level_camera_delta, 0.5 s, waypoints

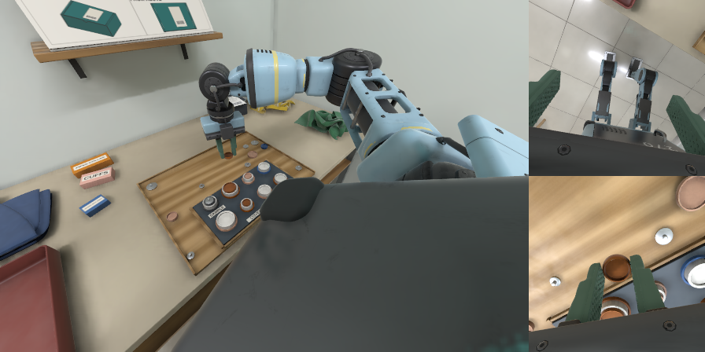R -117 348 450, -2 100 0, 91 2 41, 28. L -240 113 -82, 0 100 0, 51 0 86, 110. Base. Head -60 45. Camera 433, 0 71 70, 100 0 0

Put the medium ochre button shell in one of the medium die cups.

R613502457500520499497 L500500500500500500500 B500500500 E500499
